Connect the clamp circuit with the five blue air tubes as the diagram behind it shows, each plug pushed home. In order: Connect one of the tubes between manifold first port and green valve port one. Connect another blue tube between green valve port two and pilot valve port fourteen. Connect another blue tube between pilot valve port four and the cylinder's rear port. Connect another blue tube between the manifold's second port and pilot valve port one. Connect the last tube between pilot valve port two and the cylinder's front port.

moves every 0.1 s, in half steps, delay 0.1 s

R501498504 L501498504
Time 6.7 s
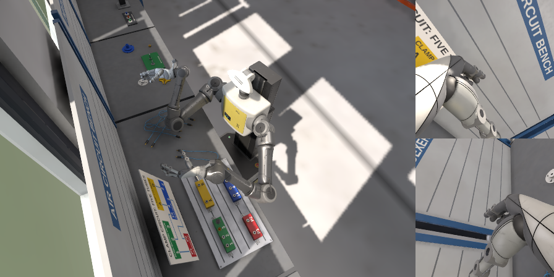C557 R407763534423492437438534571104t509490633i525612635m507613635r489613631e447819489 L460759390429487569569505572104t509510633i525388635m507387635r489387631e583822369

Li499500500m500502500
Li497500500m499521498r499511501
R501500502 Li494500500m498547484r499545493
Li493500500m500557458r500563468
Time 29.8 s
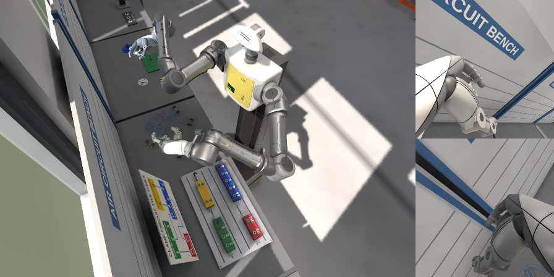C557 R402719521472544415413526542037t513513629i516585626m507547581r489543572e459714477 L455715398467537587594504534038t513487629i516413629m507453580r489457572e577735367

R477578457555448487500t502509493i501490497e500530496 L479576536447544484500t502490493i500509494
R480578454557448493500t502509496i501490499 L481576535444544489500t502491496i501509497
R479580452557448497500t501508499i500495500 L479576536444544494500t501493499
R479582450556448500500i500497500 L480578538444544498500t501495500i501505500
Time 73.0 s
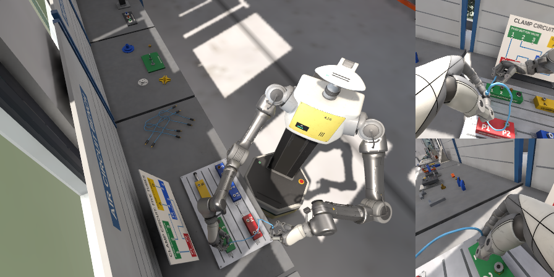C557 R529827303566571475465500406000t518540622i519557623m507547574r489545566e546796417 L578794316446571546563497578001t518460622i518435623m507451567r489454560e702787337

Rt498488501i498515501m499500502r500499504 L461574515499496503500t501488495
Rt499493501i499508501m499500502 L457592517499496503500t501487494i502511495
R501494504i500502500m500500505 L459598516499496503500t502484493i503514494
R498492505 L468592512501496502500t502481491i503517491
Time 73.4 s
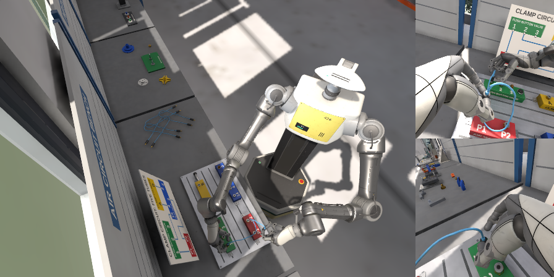C557 R528827303566571475465500406015t516529622i518573624m506547577r489543571e546796417 L570810318445570546562498578001t518460622i519435623m507451567r489454560e696796345

R493484509m500500502 L480578510t502478489i503519489
R486468520 L491554505t503476488i505522488
R481452535 L497532503498498501500t503474486i502524485
R474436555500498500500 L501514502t503476488i498523486
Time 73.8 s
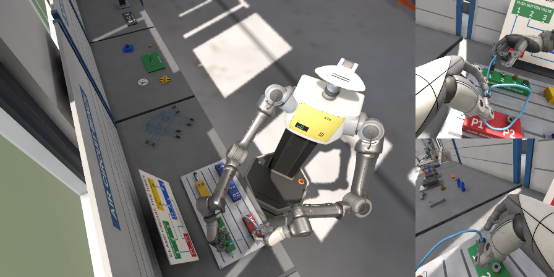C557 R526823306566571475465500406015t516529623i518573623m507547580r489543571e544797420 L566824320444569545561498579000t518459621i522435623m507451567r489454560e693802349

R475428574 Lt502480490i502519490r500499500
R479426590 Lt502485493i502513494m500500499r500499499
R488430601499496498500 Lt502489495i500510496
R493434610
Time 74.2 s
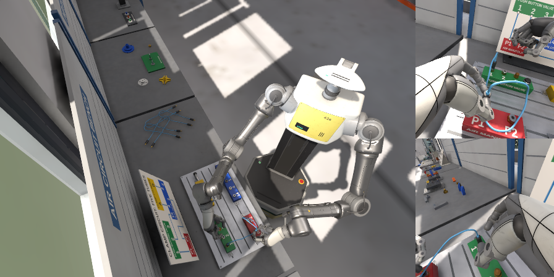C557 R521808322566571475465499406015t516529623i518573623m507547580r489543571e538801433 L566826320444570544560498580000t518459621i521435623m507451567r489453559e693802350

R499440610 L501498502m500500501r500500501
R504450599502496499500
R506462581
R504474556
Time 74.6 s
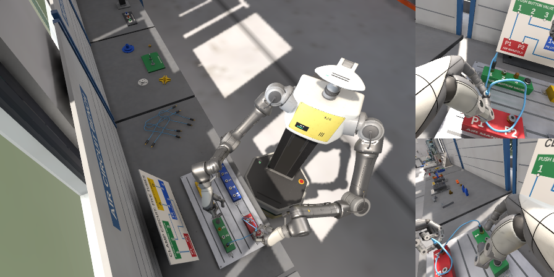C557 R521798341566571476466499406015t516529623i518573623m507547580r489543571e536805444 L566826320444570544560498580001t518460622i519435623m507451567r489453560e692802350

R504486533499496498500
R504492516
hold
R503498501
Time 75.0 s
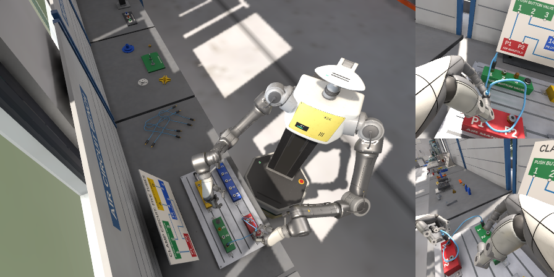C557 R522795349567571477468499405015t516529623i518573623m507547580r489543571e534806449 L566826320444570544560498580001t518460622i519435623m507451567r489453560e692802350

hold
hold
hold
L504498500
hold
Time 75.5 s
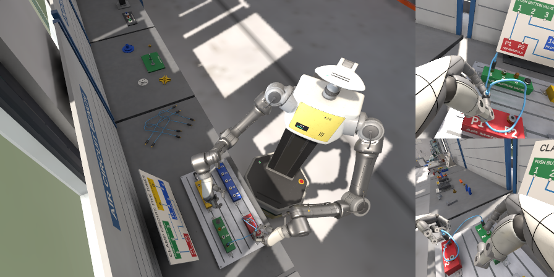C557 R522795349567571477468499405015t516529623i518573623m507547580r489543571e534806449 L566826320444570544560498580001t518460622i519435623m507451567r489453560e692802350

hold
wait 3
L503502503501500497500
L503508503502500493500
L501510504
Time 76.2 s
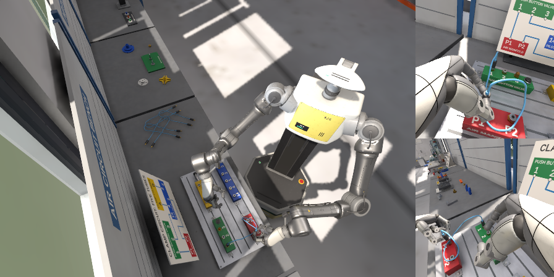C557 R522795349567571477468499405015t516529623i518573623m507547580r489543571e534806449 L566827320445571545560496580001t518460622i519435623m507451567r489453560e692802350

L501510502
L501510502
L503508501
L503506501
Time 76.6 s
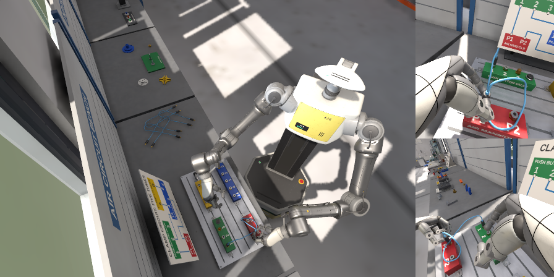C557 R522795349567571477468499405015t516529623i518573623m507547580r489543571e534806449 L566829320446571545560496580001t518460622i519435623m507451567r489453560e692802350

L503504501t503487495i501512495r500501500
Lt503484493i502514493
Lt504481491i503517491
Lt504479490i504519490
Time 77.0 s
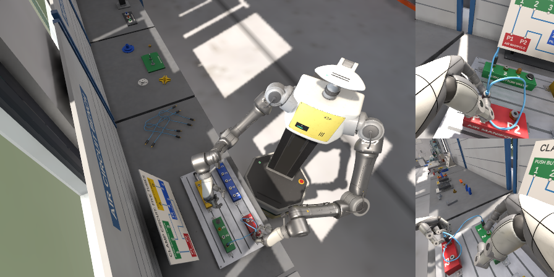C557 R522795349567571477468499405015t516529623i518573623m507547580r489543571e534806449 L566829320446571545560496580001t518460622i519435623m507451567r489453560e692802350

Lt504476488i504522488
Lt505474486i505524486
Lt505474486
Lt505474486
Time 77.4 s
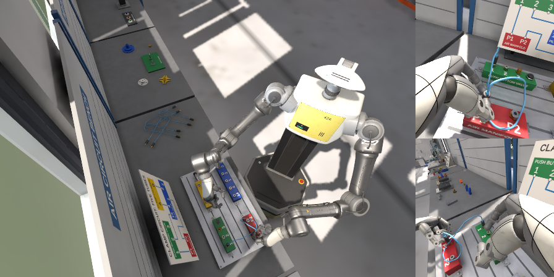C557 R522795349567571477468499405015t516529623i518573623m507547580r489543571e534806449 L566829320446571545560496580001t518460621i519435623m507451567r489453560e692802350

L503504501t505474487
L501506502497500499500
L501510502
L501516504
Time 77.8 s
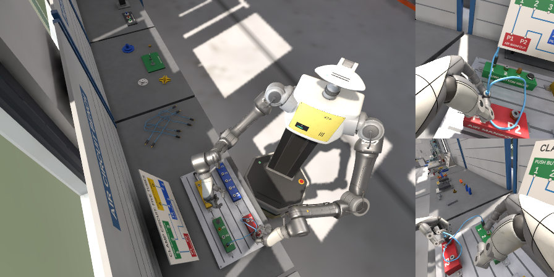C557 R522795349567571477468499405015t516529623i518573623m507547580r489543571e534806449 L566829320446572544560497580001t518460622i519435623m507451567r489453560e692802350

L501518502
hold
L501512502
L503512503
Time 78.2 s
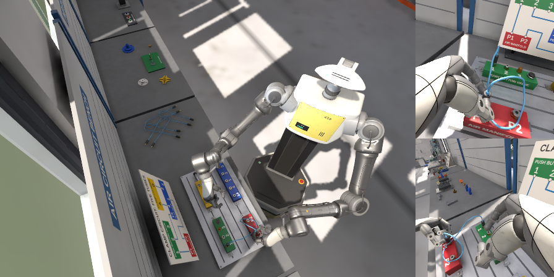C557 R522795349567571477468499405015t516529623i518573623m507547580r489543571e534806449 L566830320446572544560497580001t518460621i519435623m507451567r489453560e691802351

hold
hold
L501506502
L501502502
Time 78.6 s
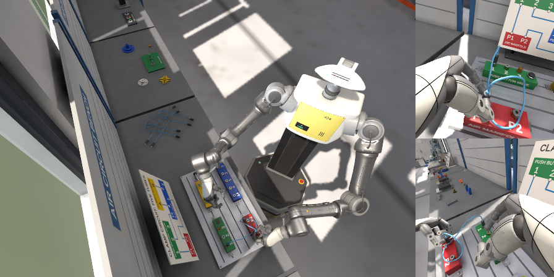C557 R522795349567571477468499405015t516529623i518573623m507547580r489543571e534806449 L566830320446572544560497580001t518460621i519435623m507451567r489453560e692803351

hold
hold
hold
Lt502486494i502513494
L503500501t500501500i500501500
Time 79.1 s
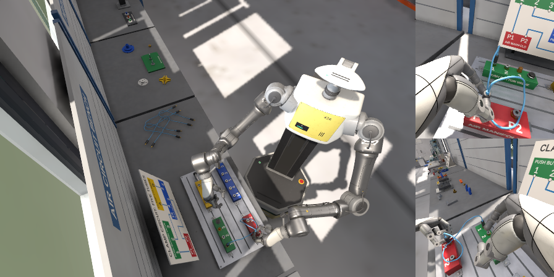C557 R522795349567571477468499405015t516529623i518573623m507547580r489543571e534806449 L566830320446572544560497580001t518460621i519435623m507451567r489453560e692802351

L503498501i500499500
L503496501501500502500t500501500
L501488502500500504500i500499500
L500480500498500505500t500501500i500499500
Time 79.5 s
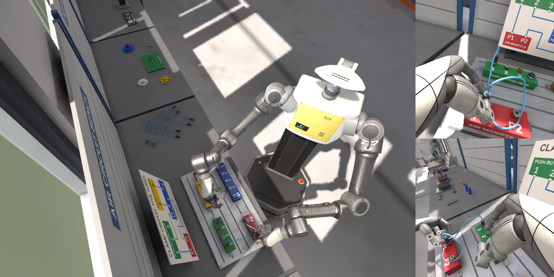C557 R522795349567571477468499405015t516529623i518573623m507547580r489543571e534806449 L566830320445571544560497580004t518462622i519433623m507451567r489453560e692803351

L498474501498500505500t499504500i499496500
L498474501498500507500
Lt499504500m500501503r500501503
L503494501t499503500i500500501m500502507r500502506
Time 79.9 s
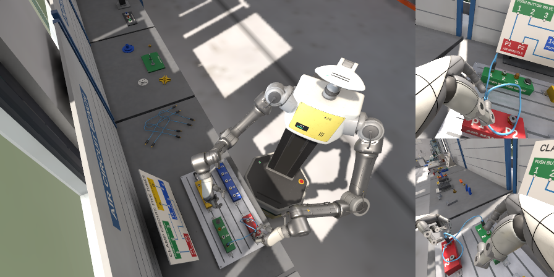C557 R522795349567571477468499405015t516529623i518573623m507547580r489543571e534806449 L565825319443570543560500580009t517466622i518430623m507451568r489454561e692803351

Lm500502508r500503507
Lm500501508r500502507
Lt500499501i500502500m500500506r500501506
L500498500t500496501i500505500
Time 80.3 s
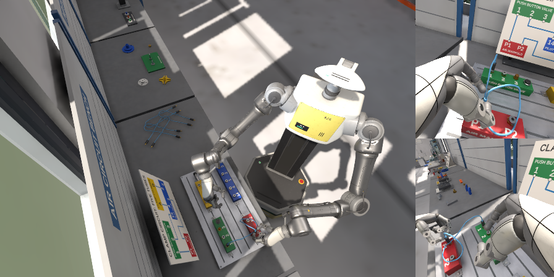C557 R522795349567571477468499405015t516529623i518573623m507547580r489543571e534806449 L565825319443570543560500580010t517468622i518430624m507453579r489457570e692803351

L497500499499500498500t501495500
Lt501494500i501505500
Lt501494500i501506500
Lt500499500
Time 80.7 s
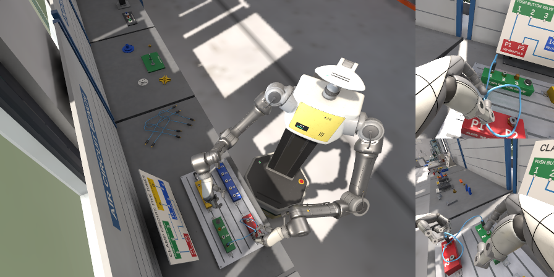C557 R522795349567571477468499405015t516529623i518573623m507547580r489543571e534806449 L565825319443570543560500580000t518461623i519437624m507453580r489457572e691802350

Lt500502500i501506500
Li501506500
L503502501i500506499
L503506503i500503499
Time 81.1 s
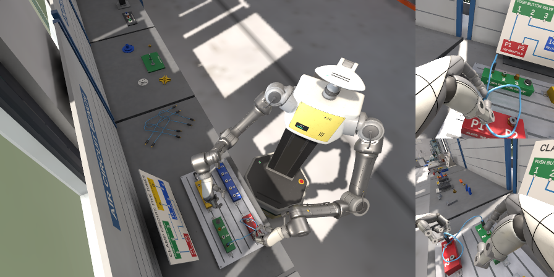C557 R522795349567571477468499405015t516529623i518573623m507547580r489543571e534806449 L565825319443570543560500580000t517464623i520443625m507453580r489457572e691802350

L503510503t501493498i501505497m500500499r500500499
L503516503i501505497m500500498r500499498
L504522500r500499497e499500498
L504530499m500500498
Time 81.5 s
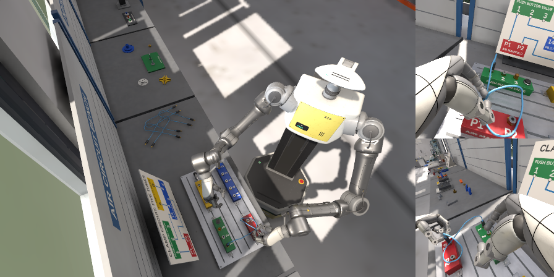C557 R522794349567571477468499405015t516529623i518573623m507547580r489543571e534806449 L565826320443570543560500580000t517464622i520443623m507453578r489456570e692802350

L504536499t501492499i501505498
L501542497t501491499i501506498m500500498r500500499
L503544497t501490499i501506498
L503536501t501489497i500505499r500500499
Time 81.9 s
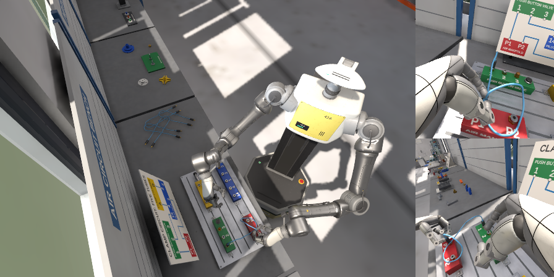C557 R522795349567571477468499405015t516529623i518573623m507547580r489543571e534806449 L564828319442570543561501580000t517466623i521446620m507453576r489456568e691802350

L508532503t501487496i500505500m500500499r500500499
L507524502t501486495i500506499r500500498
L507516502
L507510502t502485495i501507499m500500499
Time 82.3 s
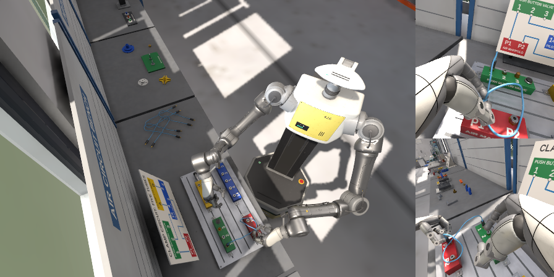C557 R522795349567571477468499405015t516529623i518573623m507547580r489543571e534806449 L564828319443570543561501580000t517465623i520446620m507453575r489456566e691802350

L509502501t502484495i501508498
Lt502483494m500500498
L507504502t502483493i502509496r500499499
Lt502482492i502511495
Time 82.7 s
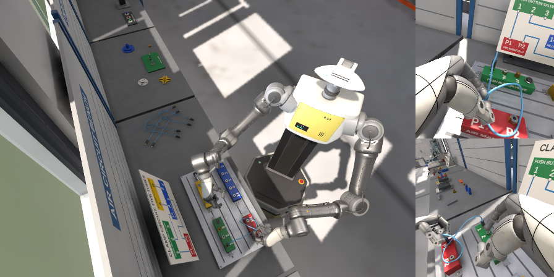C557 R522795349567571477468499405015t516529623i518573623m507547580r489543571e534806449 L565828319443570543560500580000t517464624i521446621m507453573r489456566e692802350

Lt502482492i501512494
Lt502482492i500512494m500500499r500500499
L504502500500500500500t502482492
L504498500t501488494i500505497m500500502r500501501
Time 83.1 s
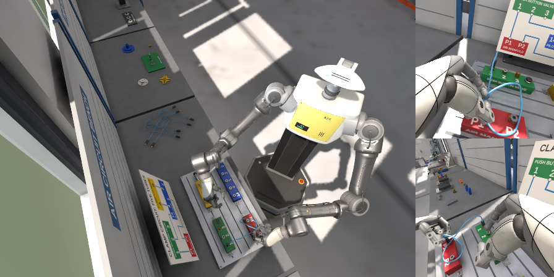C557 R522795349567571477468499405015t516529623i518573623m507547580r489543571e534806449 L565828320443570543560500580000t517464624i520446621m507453572r489455564e692802350

L503498501t500500497i499491501m499499504r500501505
Lt499507498i498483502m499499505r500501506
R506496500 L504496500t499508499i497482502r500501505
R514498497501498502500 Lm500500502
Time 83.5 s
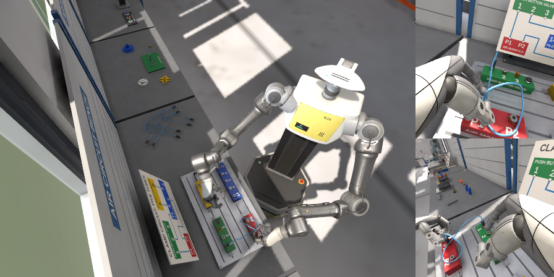C557 R522795349567571477468499405015t516529623i518573623m507547580r489543571e534806449 L565828320443570543560500580011t517469622i518431623m506452577r489457570e692802350

R526498490501496502500 Li499497501m500500502
R550498481501492504500 L504494499
R574496469502486506500e520500462 L510488494499500498500i500501500m500500502
R597498458504482509500e528500451 L524474484496500495500t500499500m500501501
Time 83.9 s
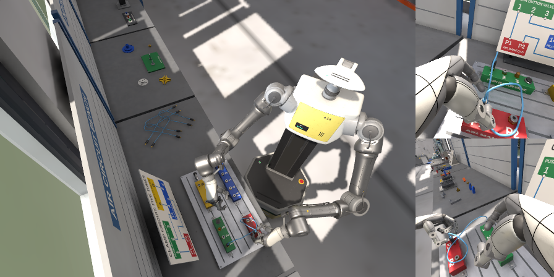C557 R531795345566572482474500404015t516529623i518573623m507547580r489543571e536806445 L565827319444570543560500580016t516471622i517427624m506452579r489457571e692802350

R614498452502478510500 L537462473491500488500
R622498449502478510500 L553446460483498479500
R622496449502478510500 L567438451477498468500
R622496449502478510500 L576436443471498458500
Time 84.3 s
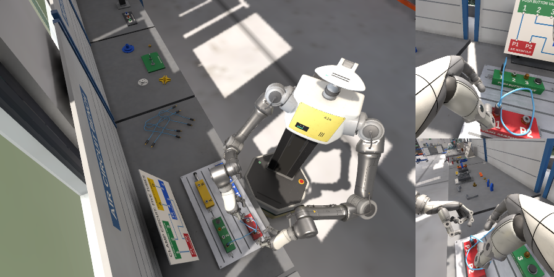C557 R554795334563577493489500401015t516529623i518573623m507547580r489543571e543806434 L576818311454582534559500581014t516471622i518427624m507453580r489457571e698794342

R622496449500476511500 L581438437465498449500
R618498450500478511500e543484434 L584442433462498446500
R611498455499480509500e541482439 L585446431462498446500
R595496463498482507500e514474454 L585448431464498445500
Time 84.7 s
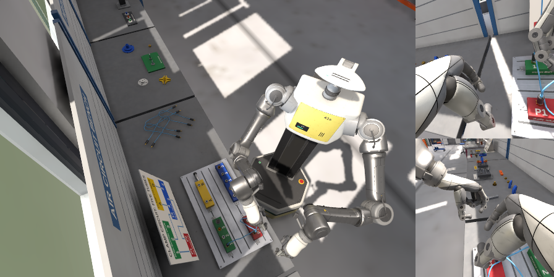C557 R578795324557582504505501400015t516529623i518573623m507547580r489543571e550802421 L594807296485598510557500582014t516471622i518427624m507453580r489457571e701776331

R575496471498486507500e500472466 L585452431463498443500
R545498483500492504500 L585456431463496443500
R523498493498496501500 L585460431463496443500e497432475
L586462428464496445500e498436479
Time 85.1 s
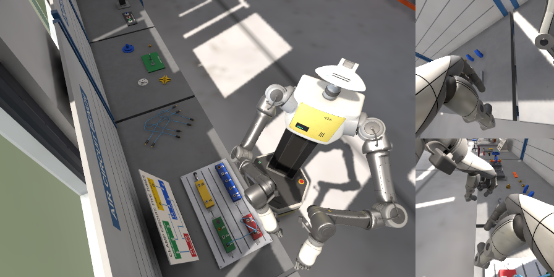C557 R589795319554584508513501401015t516529623i518573623m507547580r489543571e551798416 L613798280523596485555500583014t516471622i518427624m507453580r489457571e702762325

L585464431466498445500
R499498503 L577470438470498449500
L564478450473498459500
L544484464480498471500
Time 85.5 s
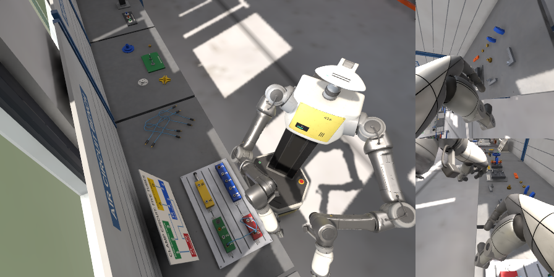C557 R590795319554584507513500401015t516529623i518573623m507547580r489543571e551799416 L630791265554577466554500584014t516471622i518427624m507453580r489457571e703753323

L528490478488498481500
L512494491
hold
hold
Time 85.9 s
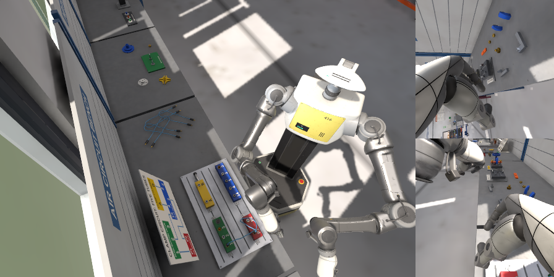C557 R590795319554584507513500401015t516529623i518573623m507547580r489543571e551799416 L634790262560571463553500585014t516471622i518427624m507453580r489457571e703752322

hold
hold
hold
R497498503 L498498505
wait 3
